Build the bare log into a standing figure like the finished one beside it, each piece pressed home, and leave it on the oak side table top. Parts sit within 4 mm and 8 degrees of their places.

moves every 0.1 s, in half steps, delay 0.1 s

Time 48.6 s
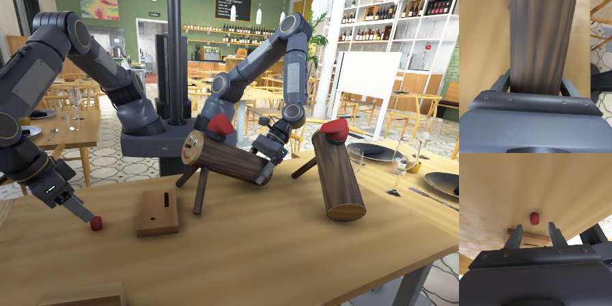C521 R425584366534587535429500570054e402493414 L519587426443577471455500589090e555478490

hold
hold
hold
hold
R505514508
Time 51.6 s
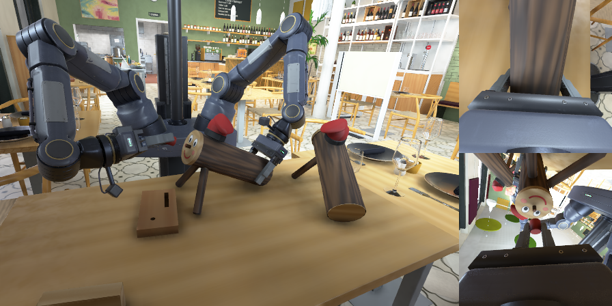C521 R466550400574500567441548565023e392499412 L519587426443577471455500589090e555478489

hold
R498500501
hold
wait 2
R515506509500498500500
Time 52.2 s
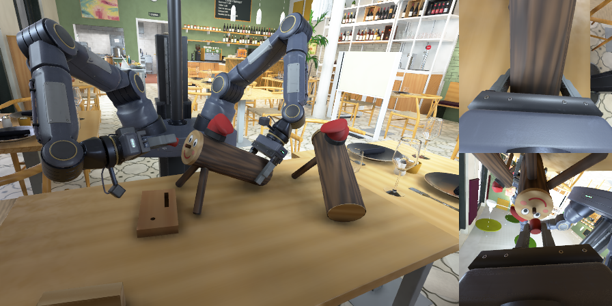C521 R467550400574501567441548565023e393499412 L519587426443577471455500589090e555478489

R530514516
R534516518500498500500
R524512515
R514508510
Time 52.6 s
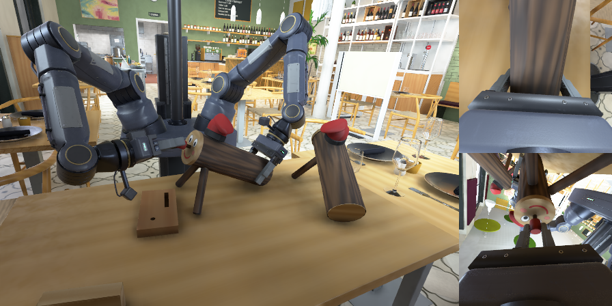C521 R472553402573501568440548564023e395500411 L519587426443577471455500589090e555478489

hold
hold
hold
R509504506
R517508511
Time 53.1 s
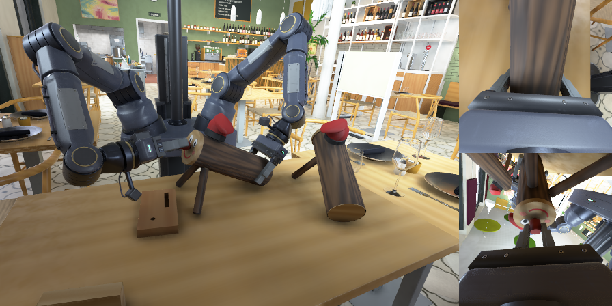C521 R474554403573501568440548564023e396501411 L519587426443577471455500589090e555478489

R520512513
R522512515
R520514513
hold
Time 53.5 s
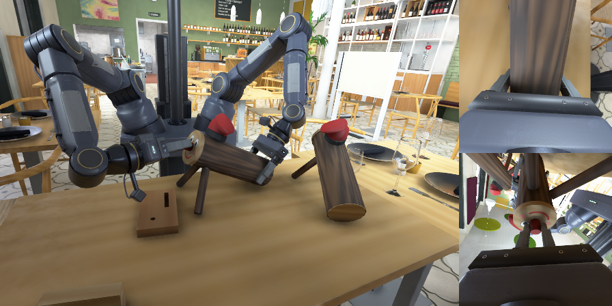C521 R476555404573499568441548564023e397502410 L520587427443577471454500589090e555478490

R515512512
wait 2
R508508509
R501504504
R496500501
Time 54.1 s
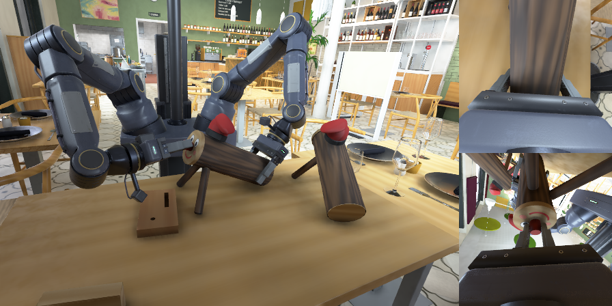C521 R476555404573499568441548564023e398502410 L520587427444577471454500589090e555478490

R490498499
R489498498
hold
hold
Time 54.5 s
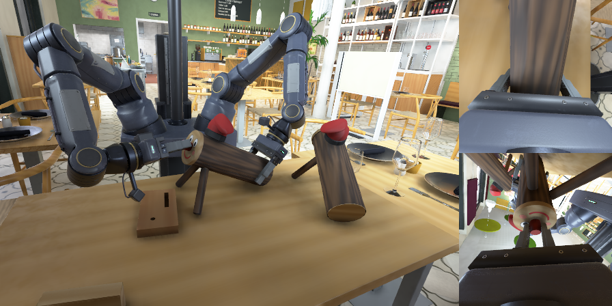C521 R475555404574501568440548564023e397501410 L519587426443577471454500589090e555478490

hold
R496498501498498501516 L501498502500500500516
hold
hold
hold
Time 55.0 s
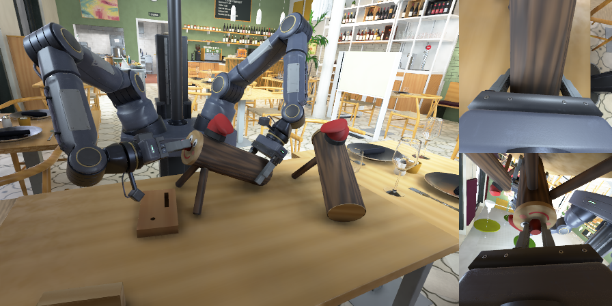C521 R475555404573501568440548564023e397501411 L519586426443577471454500589098e555478489

hold
R498498501500500500500
R492498496500500500515 L507486507500500500504
R479498483 L525464517
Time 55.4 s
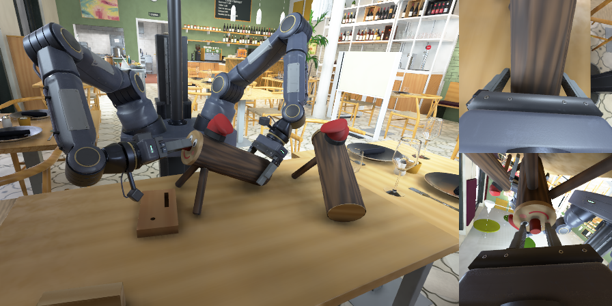C521 R474555404573501568440548564046e397501411 L519586426443577471454500589110e555478489

R463490469 L544436526
R448478458 L559414531
R442466452 L564396535
R443456454 L560392533
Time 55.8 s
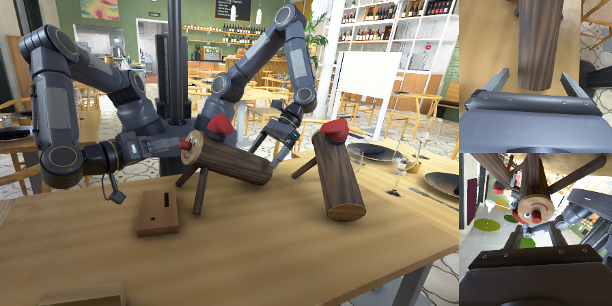C521 R466552396573501568440548564054e394502410 L530572431443577471454500589110e552470499

R453454461 L549402527
R466464474 L538424521
R480476484 L524448515
R491490494 L510476508
